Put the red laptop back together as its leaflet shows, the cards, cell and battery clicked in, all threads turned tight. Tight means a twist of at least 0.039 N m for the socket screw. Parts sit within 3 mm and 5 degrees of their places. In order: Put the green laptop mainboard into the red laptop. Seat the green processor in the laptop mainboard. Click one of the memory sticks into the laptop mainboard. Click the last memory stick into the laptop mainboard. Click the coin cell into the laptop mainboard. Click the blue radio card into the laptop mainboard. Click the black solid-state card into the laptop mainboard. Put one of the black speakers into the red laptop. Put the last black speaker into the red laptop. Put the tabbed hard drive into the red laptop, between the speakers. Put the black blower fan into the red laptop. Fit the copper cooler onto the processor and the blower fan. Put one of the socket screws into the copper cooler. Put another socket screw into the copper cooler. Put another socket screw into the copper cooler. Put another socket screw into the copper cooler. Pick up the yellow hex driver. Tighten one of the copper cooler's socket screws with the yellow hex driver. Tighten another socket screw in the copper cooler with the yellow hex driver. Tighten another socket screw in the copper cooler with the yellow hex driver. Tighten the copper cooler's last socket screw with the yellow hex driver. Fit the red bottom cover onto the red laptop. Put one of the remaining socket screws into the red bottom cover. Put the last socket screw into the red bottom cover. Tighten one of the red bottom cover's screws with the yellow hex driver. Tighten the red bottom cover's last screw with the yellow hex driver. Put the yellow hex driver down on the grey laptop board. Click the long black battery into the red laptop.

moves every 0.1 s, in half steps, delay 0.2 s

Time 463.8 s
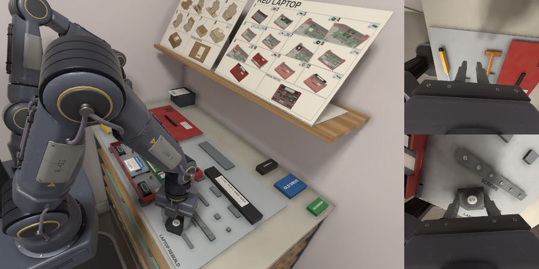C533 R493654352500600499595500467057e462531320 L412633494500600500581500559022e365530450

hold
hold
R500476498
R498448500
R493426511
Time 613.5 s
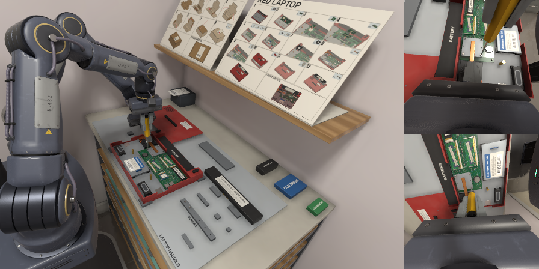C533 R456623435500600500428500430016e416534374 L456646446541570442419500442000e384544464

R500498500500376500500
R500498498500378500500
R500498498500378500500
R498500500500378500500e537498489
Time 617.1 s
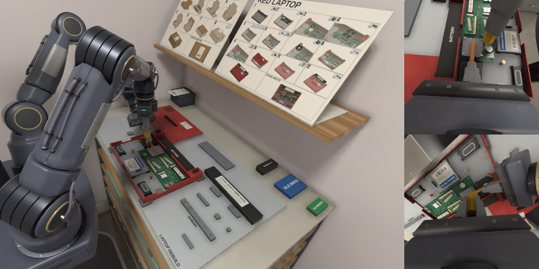C533 R455625435500600500509500600016e452535363 L456646446542570442419500442000e384544464

R500502498500622500500
R500502498500624500500
R502502498500624500500
R502502498500622500500
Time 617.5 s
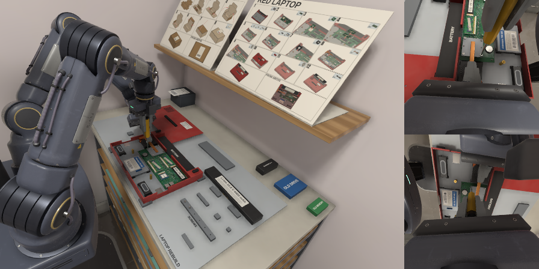C533 R455625436500600500582500558016e445533365 L456646446542570442419500442000e384544464

R502502498500620500500
R502502498500622500500
R502502496500626500500e455498516
R500502496500622500500
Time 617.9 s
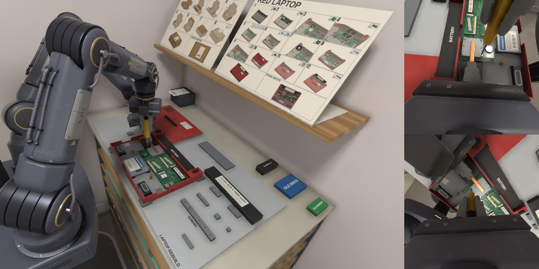C533 R456625436500600500597500476016e438532367 L456646446542570442419500442000e384544464

R500502496500620500500
R500502496500622500500
R500502496500624500500
R500502496500624500500
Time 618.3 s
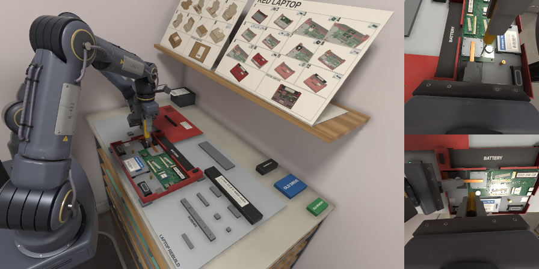C533 R456625435500600500545500411016e430532369 L456646446542570442419500442000e384544464

R500502496500622500500e452510522
R500502496500624500500
R500502496500622500500
R498502496500622500500
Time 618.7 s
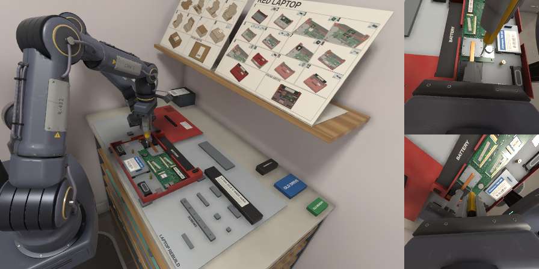C533 R456625435500600500461500408016e420533373 L456646446542570442419500442000e384544464

R498502496500624500500
R498502496500622498500
R498502496500624500500
R498502496498620500500
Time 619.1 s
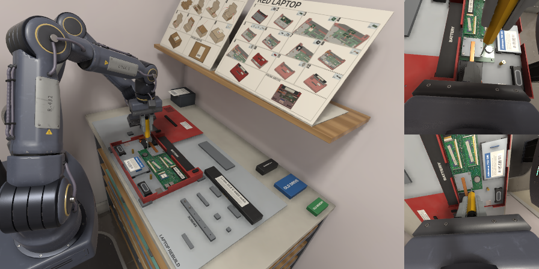C533 R456625435500600501405500470016e412536377 L456646446542570442419500442000e384544464

R498502498498614500500e456532526
R498500498498574498500
R498498496500526498500
R500496496500482500500
